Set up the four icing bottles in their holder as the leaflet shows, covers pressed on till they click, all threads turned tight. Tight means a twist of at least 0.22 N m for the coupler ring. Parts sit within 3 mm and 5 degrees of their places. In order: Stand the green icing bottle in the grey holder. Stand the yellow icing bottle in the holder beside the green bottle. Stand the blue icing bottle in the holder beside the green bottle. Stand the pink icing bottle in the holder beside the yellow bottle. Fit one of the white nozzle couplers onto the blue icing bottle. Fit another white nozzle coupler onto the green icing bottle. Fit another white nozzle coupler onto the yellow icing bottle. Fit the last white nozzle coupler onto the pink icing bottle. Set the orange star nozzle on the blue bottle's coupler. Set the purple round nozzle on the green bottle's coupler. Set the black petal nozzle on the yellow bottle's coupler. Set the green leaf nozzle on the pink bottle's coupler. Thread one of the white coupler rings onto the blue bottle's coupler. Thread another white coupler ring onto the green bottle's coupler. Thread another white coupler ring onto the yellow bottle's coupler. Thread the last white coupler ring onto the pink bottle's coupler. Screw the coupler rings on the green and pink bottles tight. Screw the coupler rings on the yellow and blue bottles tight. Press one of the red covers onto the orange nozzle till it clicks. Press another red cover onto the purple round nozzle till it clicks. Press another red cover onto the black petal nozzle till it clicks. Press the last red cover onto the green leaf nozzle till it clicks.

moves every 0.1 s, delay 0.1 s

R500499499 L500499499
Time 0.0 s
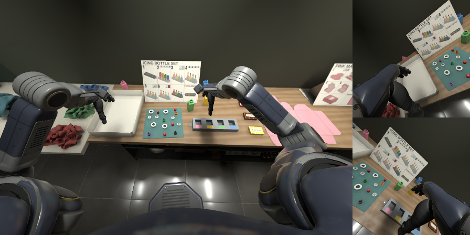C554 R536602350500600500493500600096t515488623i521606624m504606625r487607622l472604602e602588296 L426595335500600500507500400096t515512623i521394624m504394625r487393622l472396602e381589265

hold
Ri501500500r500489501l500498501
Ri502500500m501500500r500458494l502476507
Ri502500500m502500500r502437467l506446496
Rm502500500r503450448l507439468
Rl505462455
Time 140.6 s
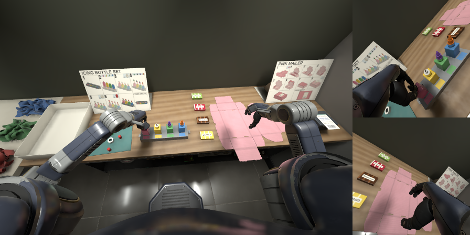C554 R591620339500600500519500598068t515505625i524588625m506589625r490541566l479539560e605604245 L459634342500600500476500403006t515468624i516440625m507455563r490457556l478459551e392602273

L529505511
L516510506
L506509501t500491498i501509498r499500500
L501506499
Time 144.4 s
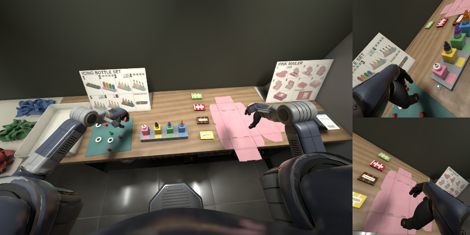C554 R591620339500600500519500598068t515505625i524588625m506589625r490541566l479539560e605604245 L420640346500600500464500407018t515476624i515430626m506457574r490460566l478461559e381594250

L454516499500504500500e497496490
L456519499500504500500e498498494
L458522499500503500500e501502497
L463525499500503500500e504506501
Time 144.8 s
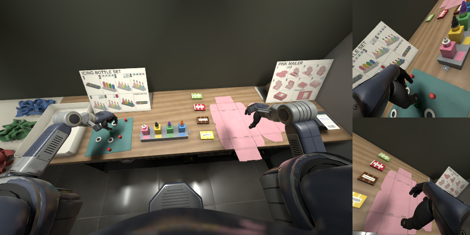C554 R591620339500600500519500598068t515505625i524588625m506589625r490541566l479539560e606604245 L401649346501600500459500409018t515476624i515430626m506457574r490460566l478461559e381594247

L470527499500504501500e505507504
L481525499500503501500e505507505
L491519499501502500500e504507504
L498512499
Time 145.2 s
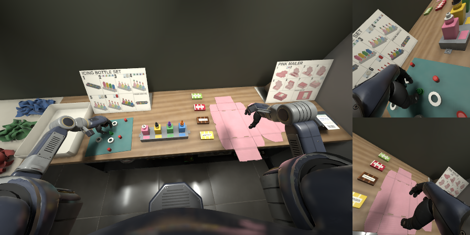C554 R592620339500600500519500598068t515505625i524588625m506589625r490541566l479539560e606604245 L391659347501600500455500411018t515476624i515430626m506457574r490460566l478461559e383597248

L500506499500501501500
hold
hold
hold
L500509498
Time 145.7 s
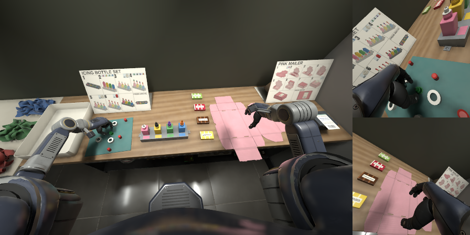C554 R591620339500600500519500598068t515505625i524588625m506589625r490541566l479539560e606604245 L391661347500600500454500411018t515476624i515430626m506457574r490460566l478461559e383597249

L500518498
L501518499
L501513500
L501507499
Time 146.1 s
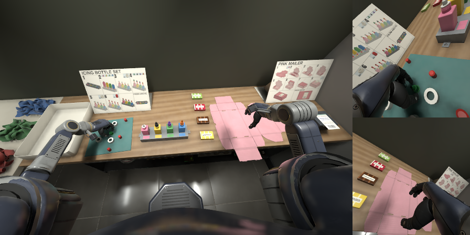C554 R591620339500600500519500598068t515505625i524588625m506589625r490541566l479539560e606604245 L391668346500600500454500411018t515476624i515430626m506457574r490460566l478461559e386601250

hold
hold
L500499499
hold
hold
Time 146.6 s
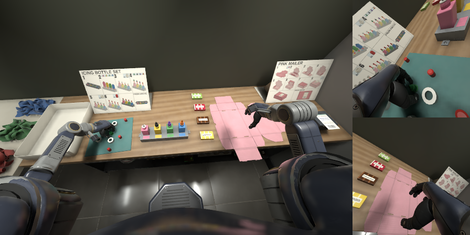C554 R591620339500600500519500598068t515505625i524588625m506589625r490541566l479539560e606604245 L391669346500600500454500411018t515476624i515430626m506457574r490460566l478461559e386601250

L500500500500499500500t500492500i501509500
Lt500498500i500503500
L500500500t500494499i500507499m500500499r500499499l501500499
Lt500496500i500506500m501500500r500499500l501500500
Lt500497500i500505500
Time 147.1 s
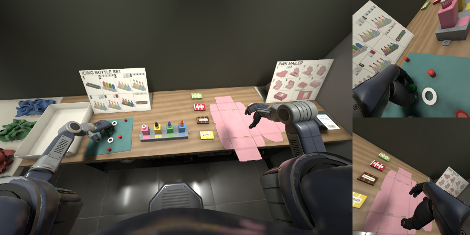C554 R591620339500600500519500598068t515505625i524588625m506589625r490541566l479539560e606604245 L391669347500600500455500411010t515471624i515436625m506457574r490460565l479461559e386601250

Lt499498500i500504500m500500501r500500501l500500501
Lt500499500
Lt500495499i501507498m500500499r500500499l500500499
Lt501490497i502510496m500500497r500500497l500500497
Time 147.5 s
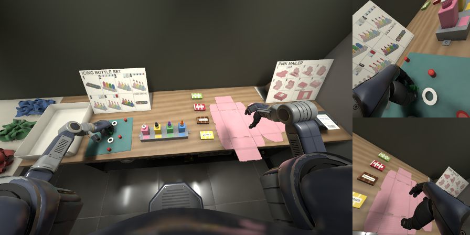C554 R591620339500600500519500598068t515505625i524588625m506589625r490541566l479539560e606604245 L391669347500600500455500411007t515470624i515439626m506457574r490460566l479461560e386601250

Lt501489496i502511496l501500497
L500498499t501488497m500500497r500500497l501499497
L502489499m500500497r500500497
L505478499m500500497l500500498
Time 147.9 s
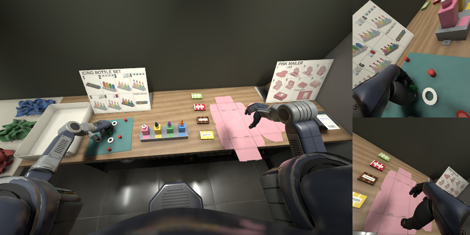C554 R591620339500600500519500598068t515505625i524588625m506589625r490541566l479539560e606604245 L391668347500600500455500411005t515469624i516441625m506457571r490460563l479460556e386601250

L514468499m500500497r500500497l500500498e491487495
L523463498500499500500e490485495
L532465498t502489497m500500497r500499497l500499498e492488497
L538469499500499499500e494491501
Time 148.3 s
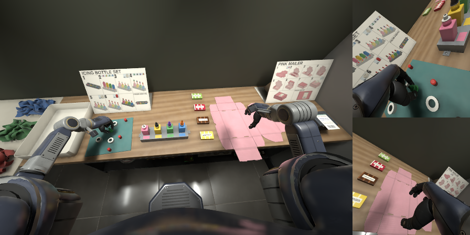C554 R591620339500600500519500598068t515505625i524588625m506589625r490541566l479539560e606604245 L399655347499600500456500410005t515468624i516441625m507456567r490460559l479460554e382595247

L542474499500499499500m500500497r500499498l500499498
L544477498500499500500
L545479498500499500500
L546482498m500499498r500499499l500499499
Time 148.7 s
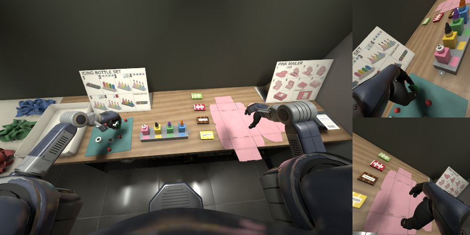C554 R591620339500600500519500598068t515505625i524588625m506589625r490541566l479539560e605604245 L415645346500600500457500410005t515468624i516441625m507456564r490459557l478459552e381594249

L547485499500499499500e502500520
L547487499500498500500
L545490498r499499499
L542494498500499499500
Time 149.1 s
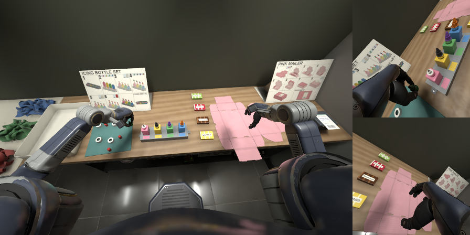C554 R591620339500600500519500598068t515505625i524588625m506589625r490541566l479539560e605604245 L435638346500600500459500409005t516468624i516441625m507455563r490458556l478458551e382594257

L532499498
L521503499500499500500
L510505499
L502504499
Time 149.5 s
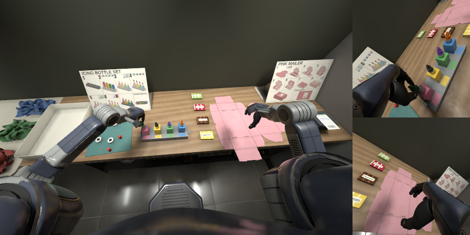C554 R591620339500600500519500598068t515505625i524588625m506589625r490541566l479539560e605604245 L451637346500600500460500408005t516468624i516441625m507455563r490457556l478458551e387598265

L499502499
hold
hold
hold
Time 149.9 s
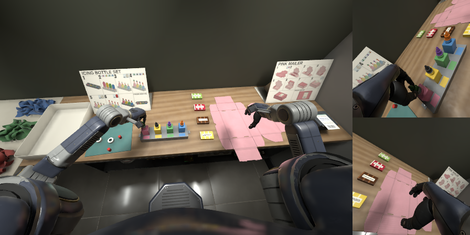C554 R591620339500600500519500598068t515505625i524588625m506589625r490541566l479539560e605604245 L451638346500600500460500408005t516468624i516441625m507455563r490457556l478458551e387599265

L500501498
L499502498
L499503498
L500505499
L500505499e499499501
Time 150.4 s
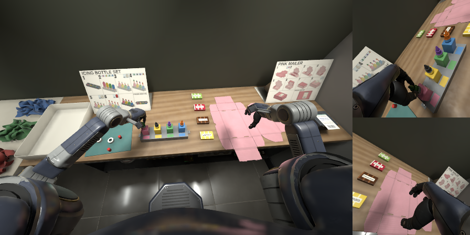C554 R591620339500600500519500598068t515505625i524588625m506589625r490541566l479539560e605604245 L451640345500600500460500408005t516468624i516441625m507455563r490457556l478458551e387600264

L500505499
L499505499
L499504499
L500502499
